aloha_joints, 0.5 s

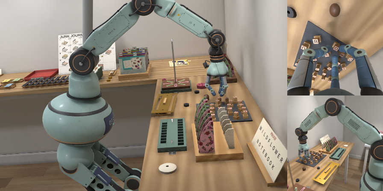R joints -5 38 81 -1 52 -1, 559 47 60, 0 0 -100, 99 10 0, 24, tips 0 -20 146, 17 10 146, -17 10 146. Torso joints 228. Base. Camera 525 -1549 604, -18 93 -31, 98 16 -11
[-0.081, 0.660, 1.409, -0.018, 0.905, -0.015, 0.17, 0.000, -0.020, 0.146, 0.017, 0.010, 0.146, -0.017, 0.010, 0.146, 0.228, 0.000, 0.000, 0.000]

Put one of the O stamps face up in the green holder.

[-0.080, 0.688, 1.416, -0.017, 0.869, -0.005, 0.17, 0.000, -0.020, 0.147, 0.017, 0.010, 0.147, -0.017, 0.010, 0.147, 0.228, 0.000, 0.000, 0.000]
